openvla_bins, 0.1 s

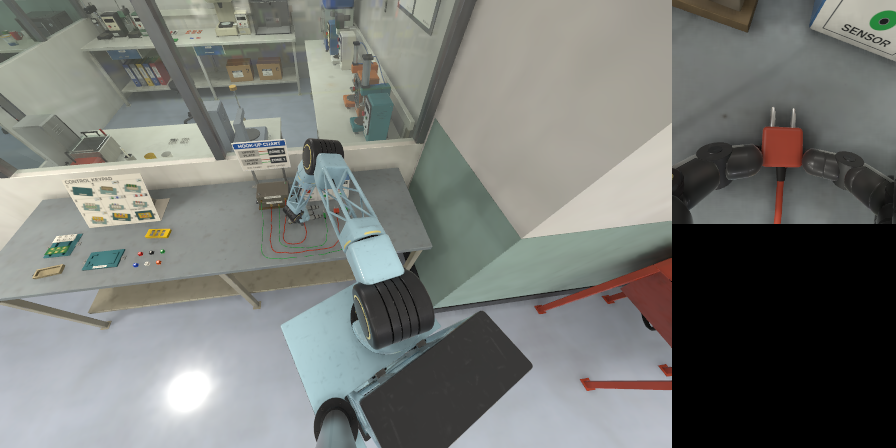R -210 -38 1417, 3 10 100, 93 -37 1, 32, tips 0 -30 158, 30 108 170, 0 25 160, -30 108 171. Camera 1971, 0 -58 -82

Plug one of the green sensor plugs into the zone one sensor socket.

128 128 127 128 128 128 54 128 127 128 128 128 128 128 128 128 128 128 128
